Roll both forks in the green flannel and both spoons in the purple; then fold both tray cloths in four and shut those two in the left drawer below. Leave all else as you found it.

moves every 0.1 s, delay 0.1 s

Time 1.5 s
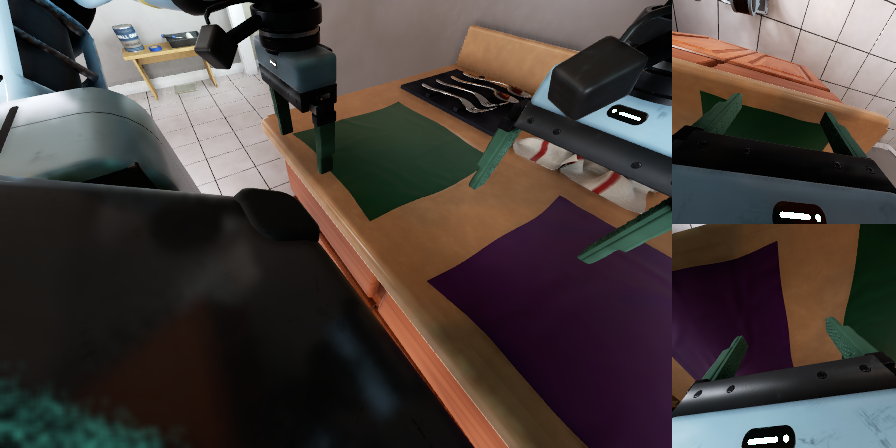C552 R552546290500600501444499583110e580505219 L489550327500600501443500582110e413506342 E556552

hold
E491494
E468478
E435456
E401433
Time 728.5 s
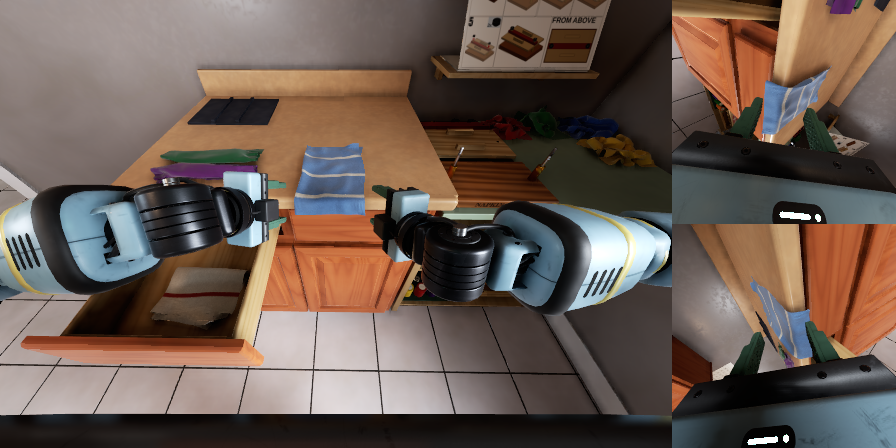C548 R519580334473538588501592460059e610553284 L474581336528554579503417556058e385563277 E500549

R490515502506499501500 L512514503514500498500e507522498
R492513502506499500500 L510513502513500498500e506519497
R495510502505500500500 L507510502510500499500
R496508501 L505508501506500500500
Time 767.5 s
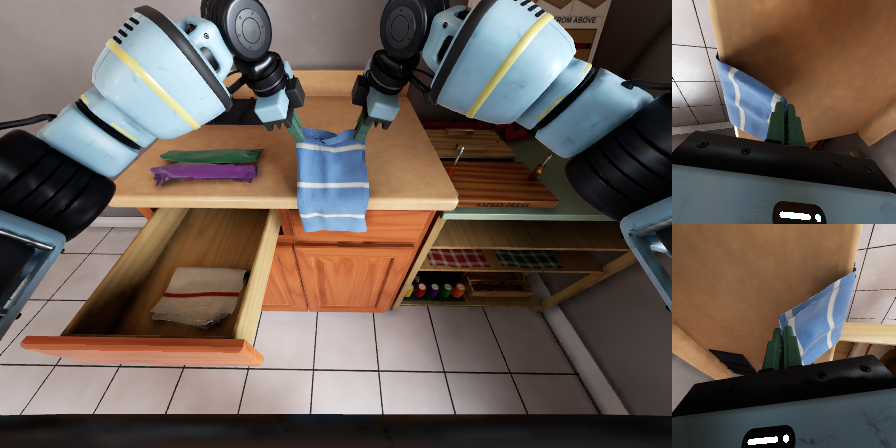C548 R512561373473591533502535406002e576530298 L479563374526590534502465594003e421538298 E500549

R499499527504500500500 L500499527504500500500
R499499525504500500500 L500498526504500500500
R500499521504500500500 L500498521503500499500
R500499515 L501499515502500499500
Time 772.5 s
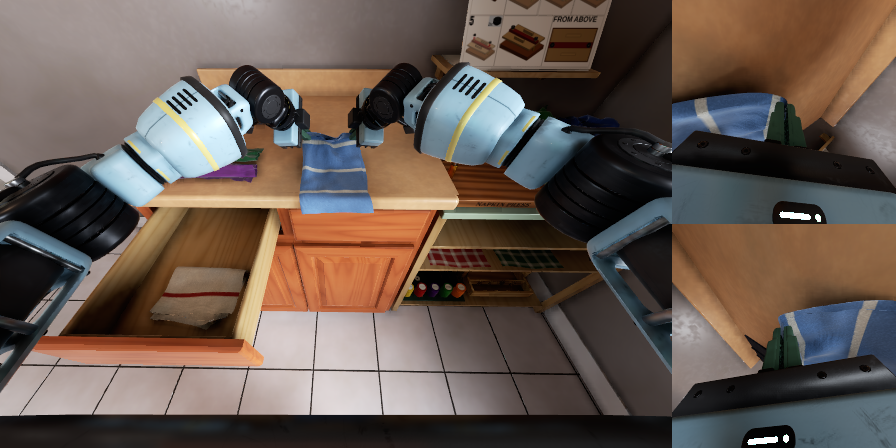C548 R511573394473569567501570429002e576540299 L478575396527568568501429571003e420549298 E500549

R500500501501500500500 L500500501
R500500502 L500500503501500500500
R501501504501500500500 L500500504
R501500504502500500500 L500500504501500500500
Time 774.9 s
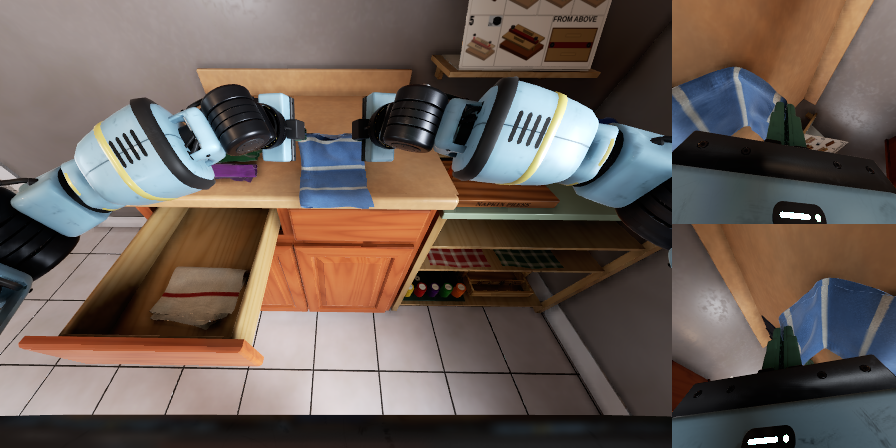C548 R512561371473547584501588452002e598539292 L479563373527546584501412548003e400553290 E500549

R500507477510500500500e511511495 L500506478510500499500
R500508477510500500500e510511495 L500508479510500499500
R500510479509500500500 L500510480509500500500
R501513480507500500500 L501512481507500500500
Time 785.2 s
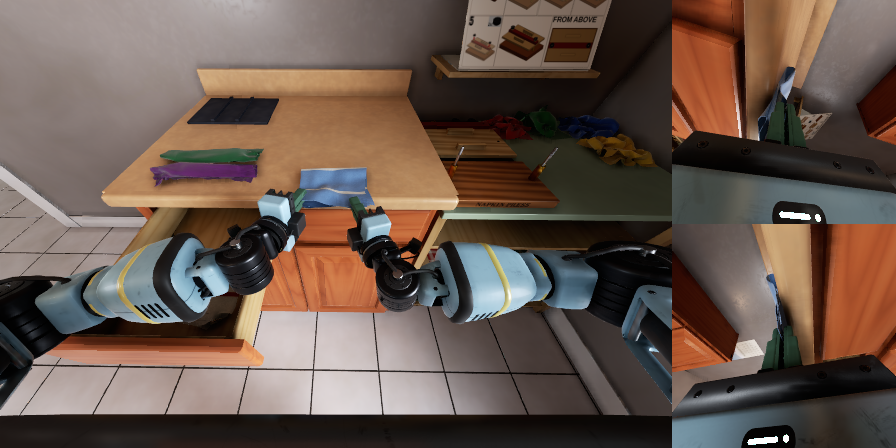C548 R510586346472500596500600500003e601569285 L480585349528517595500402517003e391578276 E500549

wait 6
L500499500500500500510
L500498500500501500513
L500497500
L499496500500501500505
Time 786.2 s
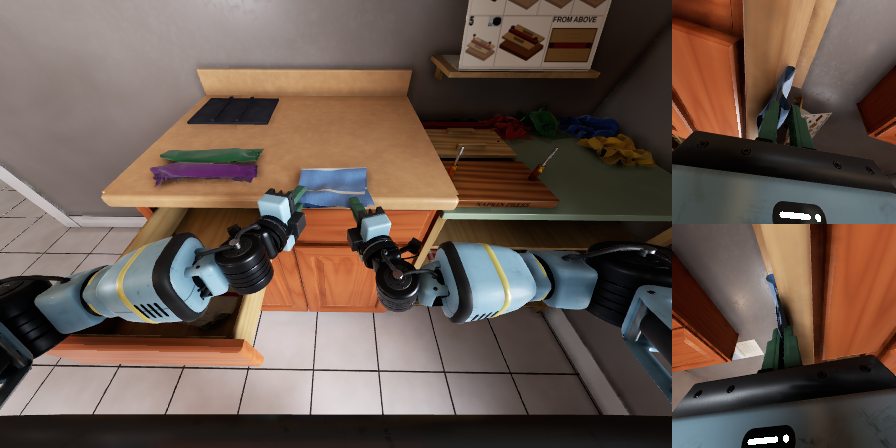C548 R510586346472500596500600500003e601569285 L480584349529517594500402517016e391577276 E500549

L499497500500501500500
L500498500500501500500
L500499500
L500499500
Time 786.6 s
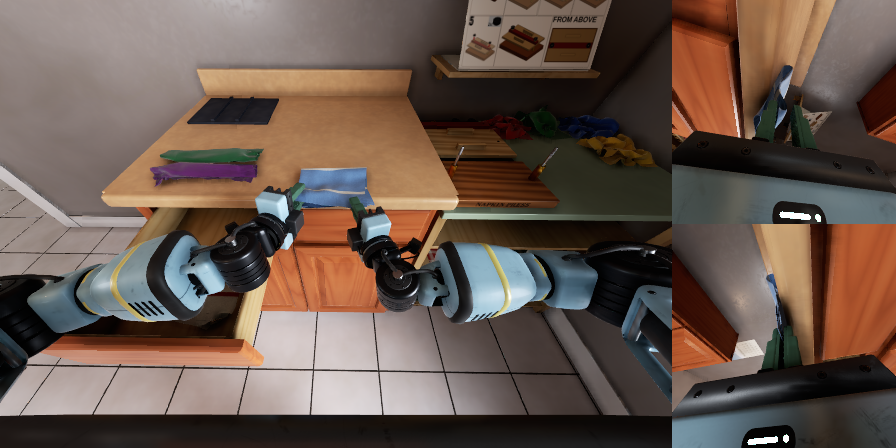C548 R510586346472500596500600500003e601569285 L479583349530517594500402517021e390576276 E500549

hold
hold
L500500497
L500499493
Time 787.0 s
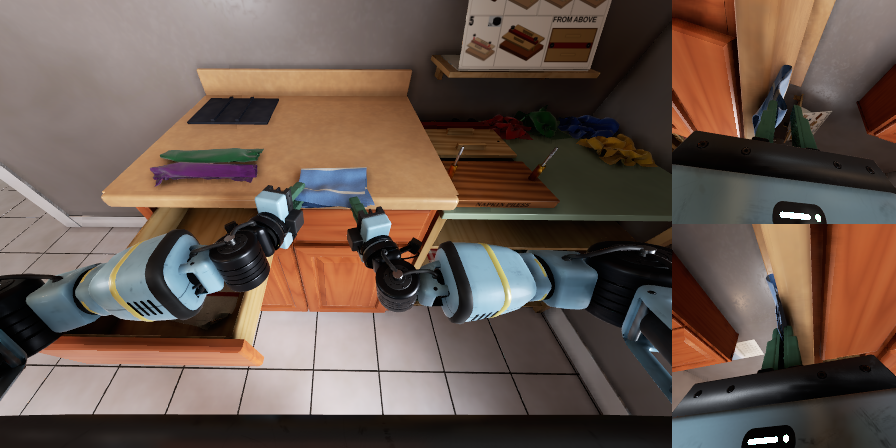C548 R510586346472500596500600500003e601569285 L479583348530517594500402517021e390576276 E500549

L499499489
L499499486501500500503
L499500485
L500502486501500500516
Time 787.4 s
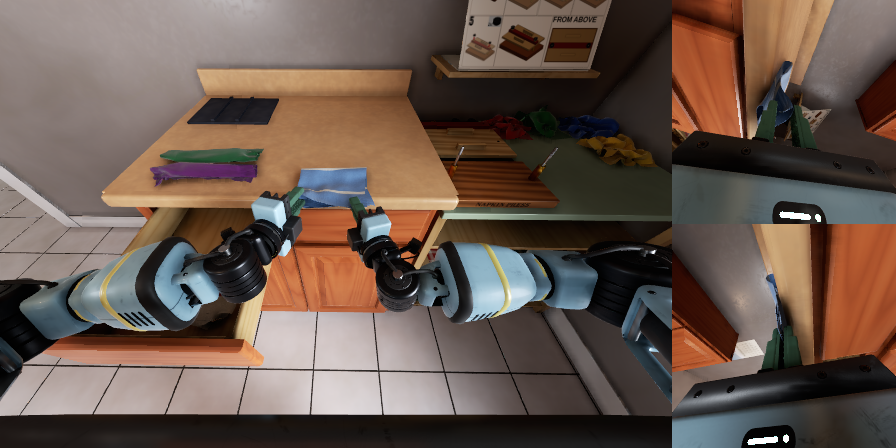C548 R510586346472500596500600500003e601569285 L479582343530516594500401517024e389577274 E500549

L500505489502500500500
L501508492504500500514
L501510495504500499500
L502511497504500499506e501507496
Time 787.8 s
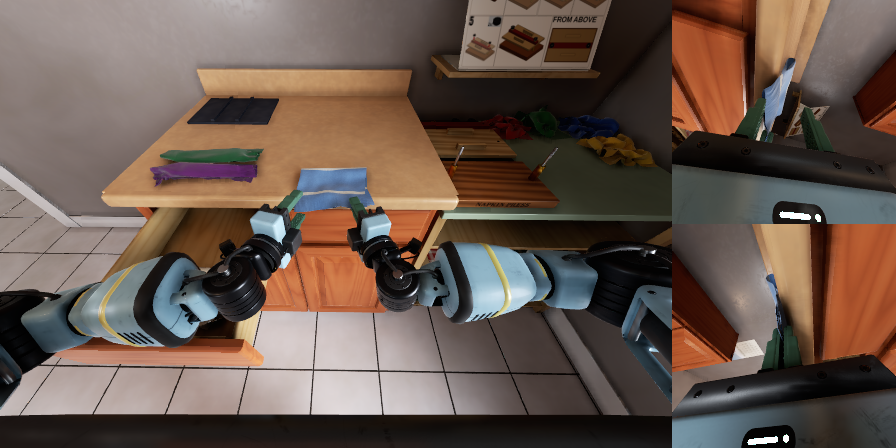C548 R510586346472500596500600500003e601569285 L479586339530512595500401512051e389581271 E500549

L502511498503500500500
L501508499502500500500
L500505500
hold
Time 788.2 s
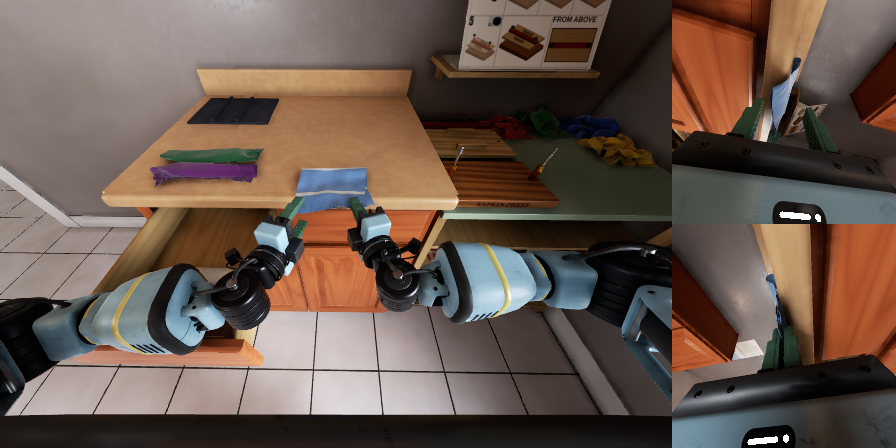C548 R510586346472500596500600500003e601569285 L480589338530509595500400509056e389583270 E500549

hold
hold
L501500501501500500500
L503501502502500500500
L504501503502500500500
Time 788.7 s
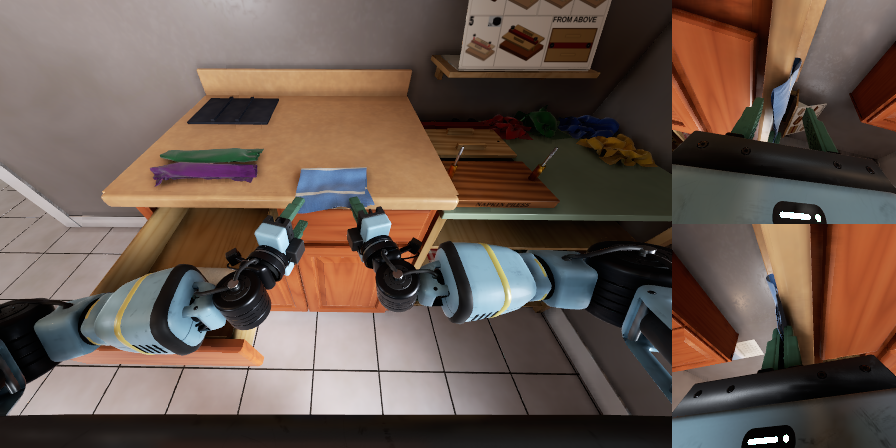C548 R510586346472500596500600500003e601569285 L480589339530507595500400508056e390584270 E500549

L503501504503500500500
L503500505504500500500
L503501505504500500500
L502501505503500500500
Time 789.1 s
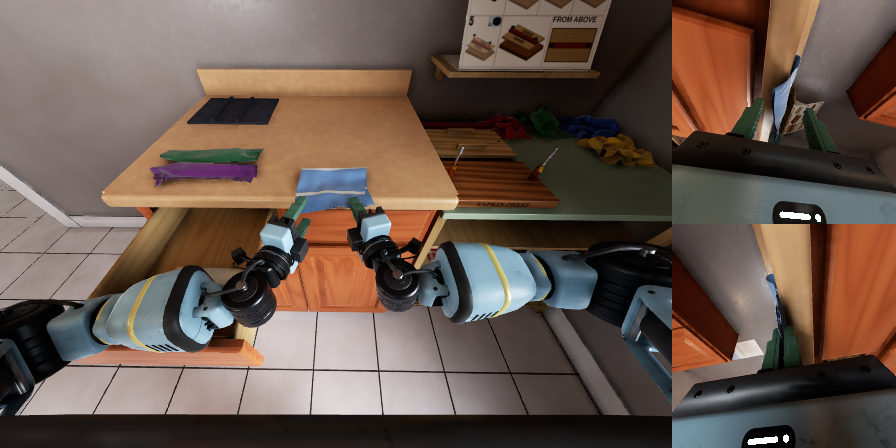C548 R510586346472500596500600500003e601569285 L482590341530503595500400503056e392585270 E500549

L502500505502500500500
L502500505502500500500
L503500505503500500497
L502500505
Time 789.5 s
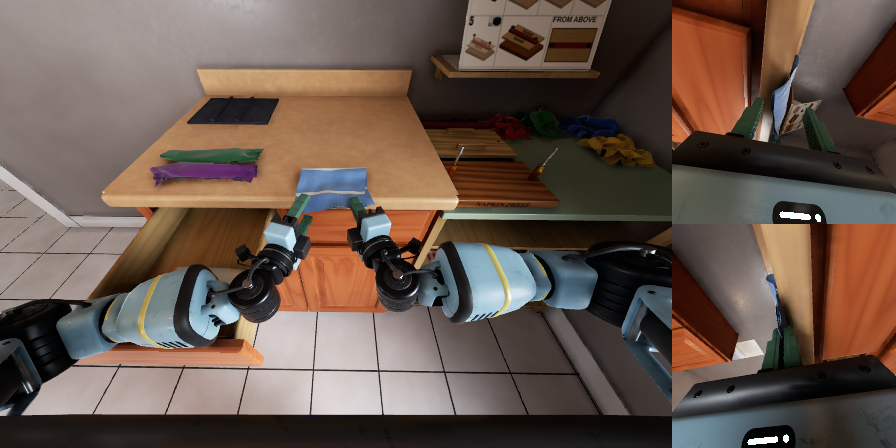C548 R510586346472500596500600500003e601569285 L483590343530499595500400499053e393586271 E500549

L501500506502500500500
L501500506503500499500
L502500505
L502500505502500500500
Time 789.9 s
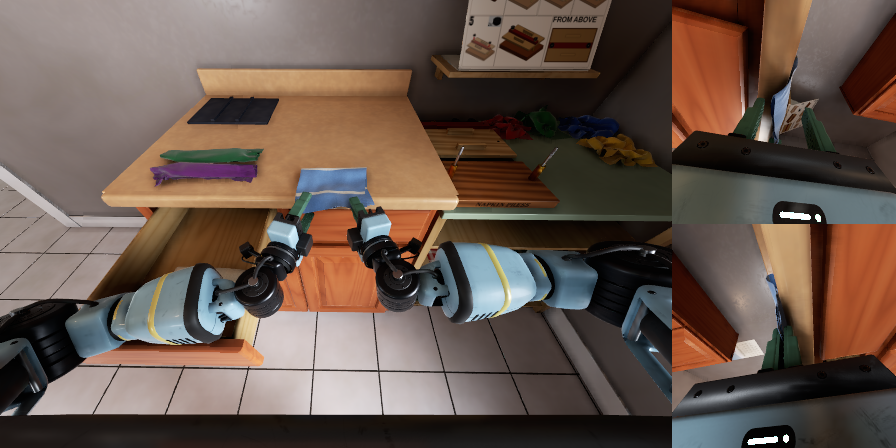C548 R510586346472500596500600500003e601569285 L483590345530496595500400496053e394587271 E500549

L501500504
hold
hold
L501500500500500500497
L501499500
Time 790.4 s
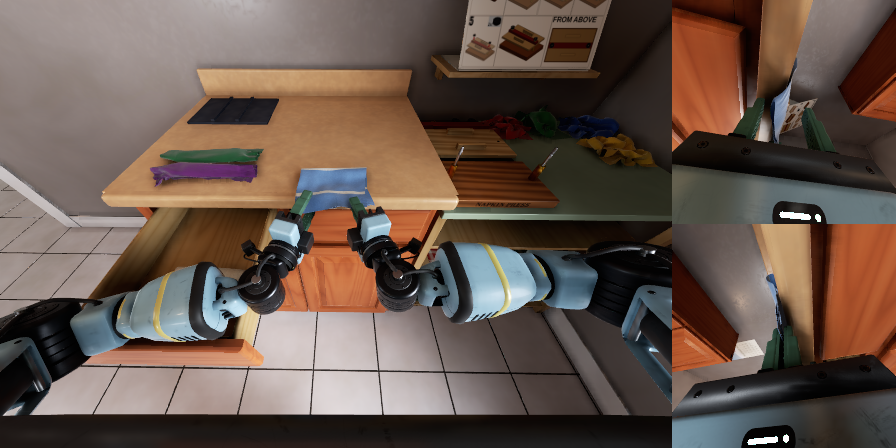C548 R510586346472500596500600500003e601569285 L484590346530495595500400494053e395587272 E500549

L501498499
R500501501 L500496499501500499491
L500494500503500499479
L500494500
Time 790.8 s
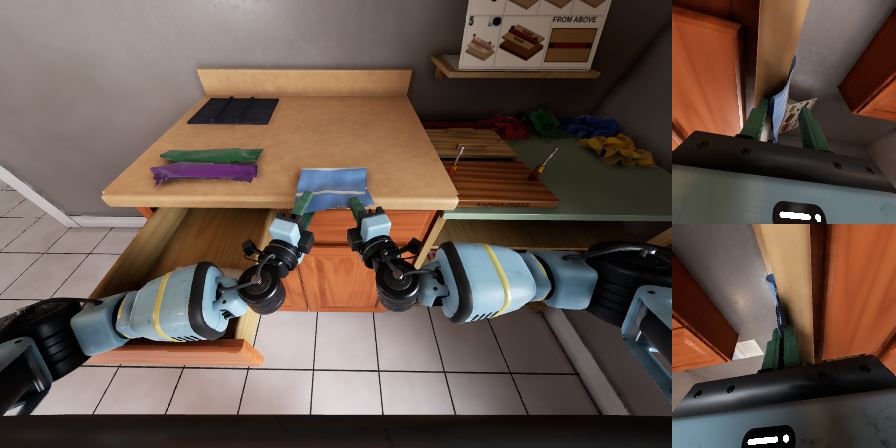C548 R510587346472500596500600500003e601569285 L484589346530493595499400493034e395587272 E500549

L501496499500500500495
L500496499499500500500
L500496500
L499497500
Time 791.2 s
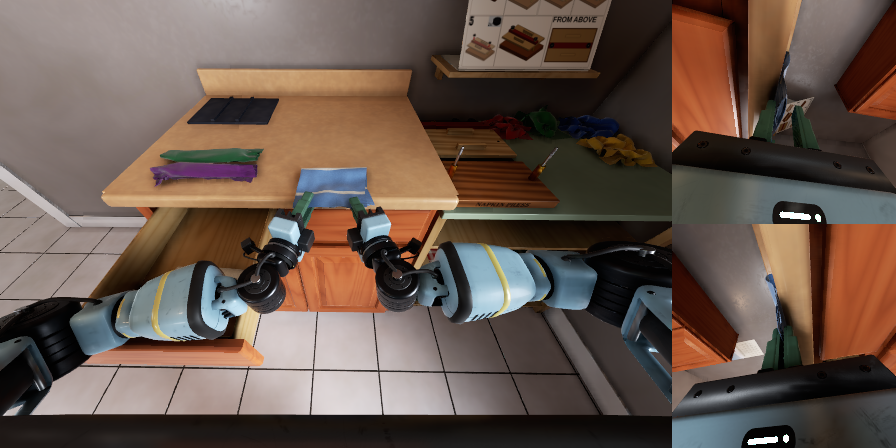C548 R510587346472500596500600500003e601569285 L484587346530493595499400493024e395587272 E500549

hold
hold
hold
L500500500499500500497
L500501500498500501500
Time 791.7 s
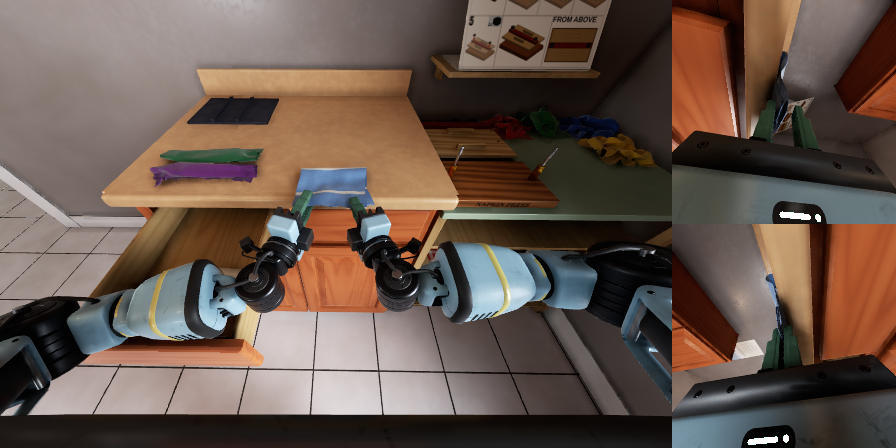C548 R510587346472500596500600500003e601569285 L484586346530493595499400493024e395586272 E500549

L500501500496500501494
L501502500495500500488
L501502501495500500500e500494505
L500502501495500501497
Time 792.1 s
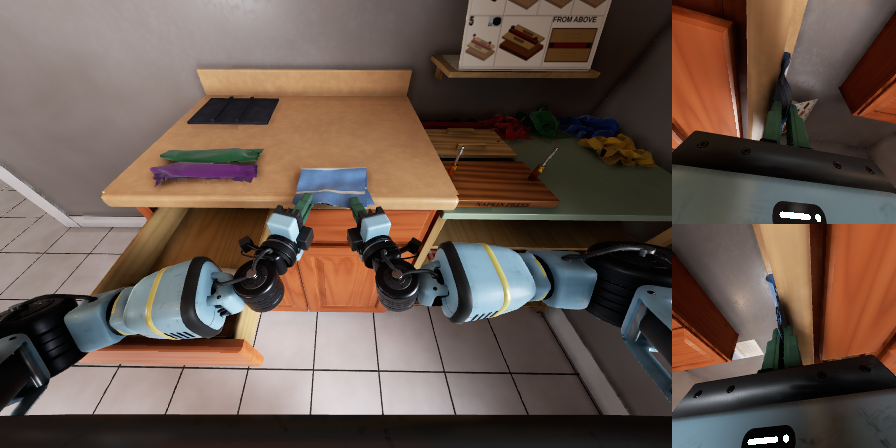C548 R510587346472500596500600500003e601569285 L484587346530499595500400499008e394585273 E500549

L500502501495500501500
L500501500495500501500
L500501500496500500500
L500501500497500500500
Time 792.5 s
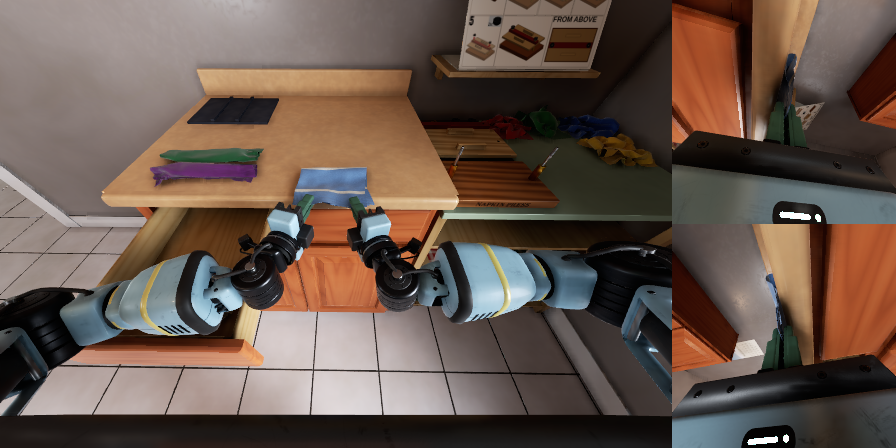C548 R510586346472500596500600500003e601569285 L484587346530506595501400506004e394583274 E500549

hold
hold
hold
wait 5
R500497500498500499500e499493503 L500497501498500500500
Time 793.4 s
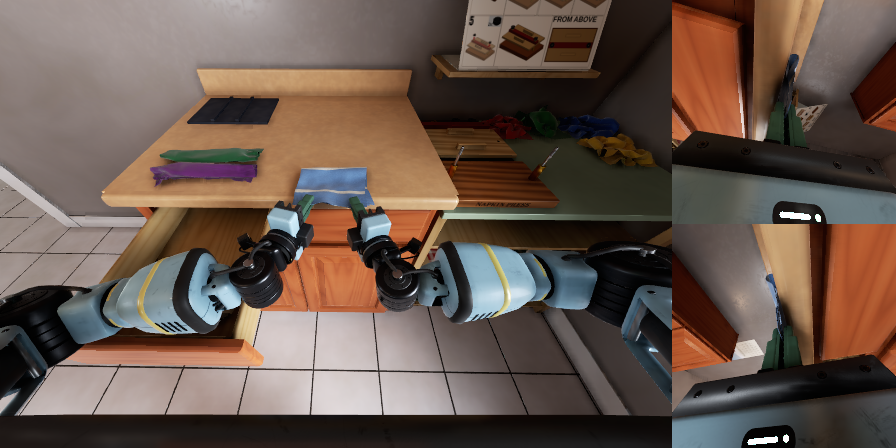C548 R510586346472500596500600500003e601569285 L484587346530507595501400508004e394582275 E500549

R500494500495500499500 L500495501496500500500
R500492501491500500500 L499492500493500500500
R500490501487501500500 L499490499490500501500
R500488501485501500500 L499488500488500501500
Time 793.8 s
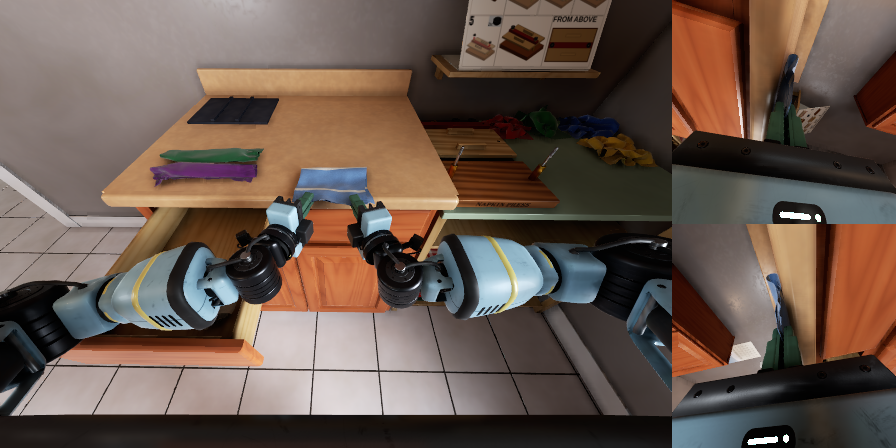C548 R510584346472509596501600490003e601564287 L484585346530515594500401515004e394578277 E500549

R500488500484500500500 L499488500487500501500
R500487500484500500500 L500488500487500501500
R500486500484500500500e502473505 L500486499487500501500
R500485500484500500500 L499486499486500501500
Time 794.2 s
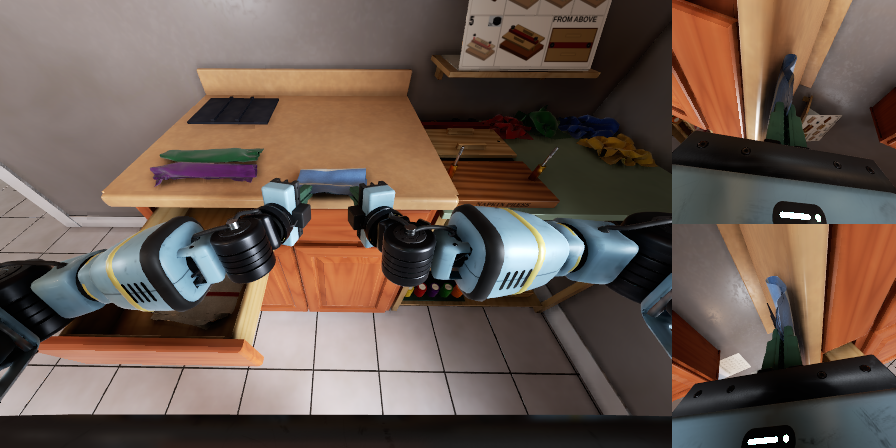C548 R510578346472531591500595468003e602554289 L484579347529532590501406533004e394570282 E500549

R500485499483500500500 L499485498484500501500
R500485498483500499500 L500486498484500501500e504474512
R500484498484500499500 L500485498484500501500
R500485498484500500500 L499485497484500501500
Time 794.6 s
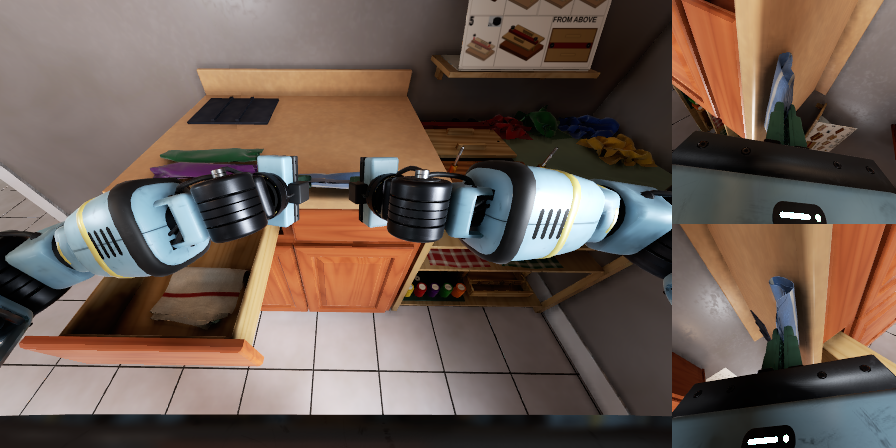C548 R510571346472552581501584446003e602544290 L483572346529552580502416554004e396559286 E500549

R500485497484500500500 L500485496484500501500
R501486496483500500500 L500487496484500501500
R501488495483501500500 L500488495483500501500
R500490494484501500500e494484502 L500489494484500501500
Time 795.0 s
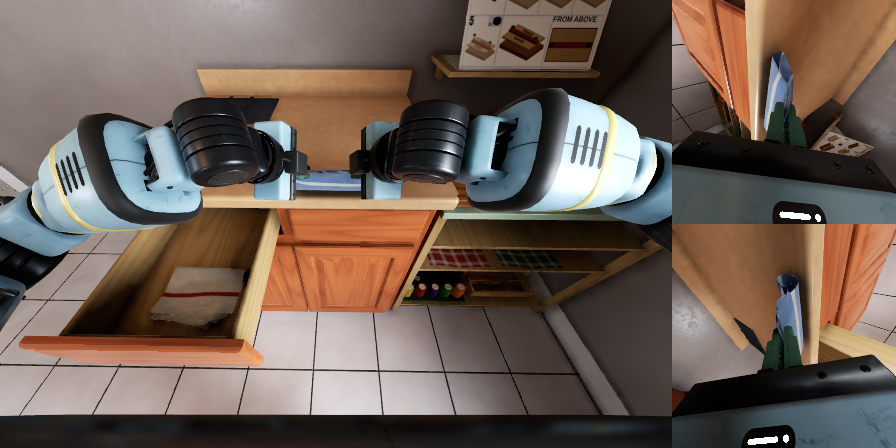C548 R510565344472570566501569427003e600537291 L483566345529569566502431572004e399552290 E500549

R500491493484500499500 L499490492484500501500
R500492491484500500500 L499493491484500501500
R501494490484500500500 L500494490484500501500
R501497488485500500500 L500497488485500501500
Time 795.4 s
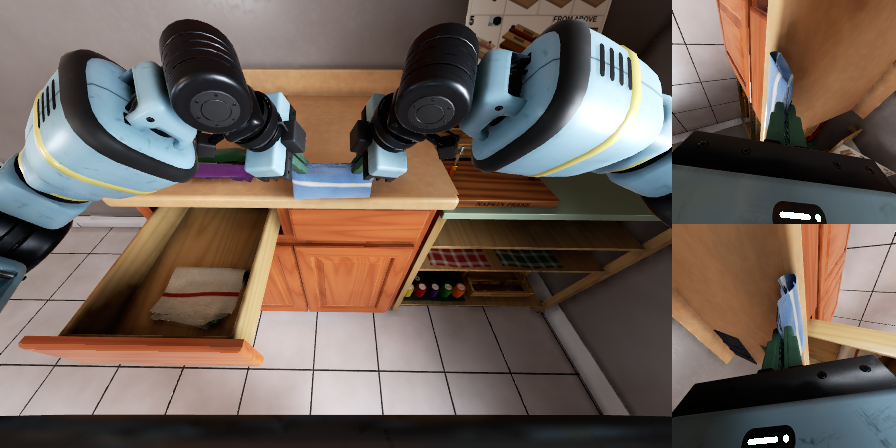C548 R510561341472584547501550413003e597532292 L484562341529583547502450587004e404547293 E500549

R501499487486500500500 L499499487486500501500
R500501488489500499500 L499502488489499501500
R501503491493500499500 L500502491493499501500
L500501495
